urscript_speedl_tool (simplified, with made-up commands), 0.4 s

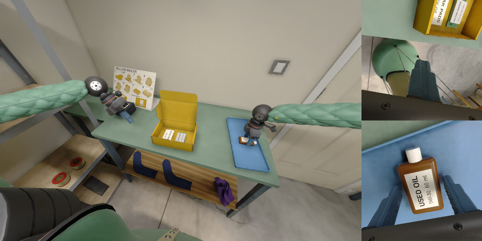R 410 584 475, 0 100 -1, -24 -1 -97, 63. L -259 415 464, 52 84 -13, 82 -54 -20, 0. Base. Head 17 41. Camera 1450, 0 67 75, 100 0 0

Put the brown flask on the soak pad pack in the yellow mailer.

right: speedl(in_tool([0.001, 0.003, 0.017, 0.00, 0.00, 0.00]), a=5)
right: rq_move(108)
left: speedl(in_tool([-0.002, -0.001, -0.001, 0.00, 0.00, 0.00]), a=5)
left: rq_move(254)
set_base([0.000, 0.000, 0.000])
set_head([0.00, 0.00])
